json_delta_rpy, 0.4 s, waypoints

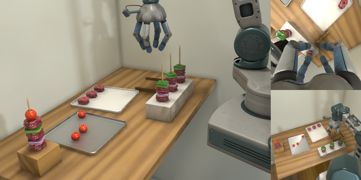R 502 38 209, -1 0 -100, 39 -92 0, 47, tips 0 -33 158, 33 0 157, 0 33 157, -33 0 157. Base. Camera -252 828 507, 68 -62 -40, -69 -72 -5

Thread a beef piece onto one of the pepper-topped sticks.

{"arm": {"position": {"x": 99.7, "y": 96.6, "z": -67.0}, "rotation": {"roll": 0.4, "pitch": -0.7, "yaw": 20.0}, "grip": 0.30, "thumb": {"thumb_x": 0.0, "thumb_y": -0.5, "thumb_z": 0.1}, "index": {"index_x": 0.1, "index_y": 0.0, "index_z": 0.0}, "middle": {"middle_x": 0.0, "middle_y": -0.4, "middle_z": -0.1}, "ring": {"ring_x": -0.5, "ring_y": 0.0, "ring_z": 0.0}}, "base": {"forward": 0.2, "left": 0.0, "turn_left": 0.0}}
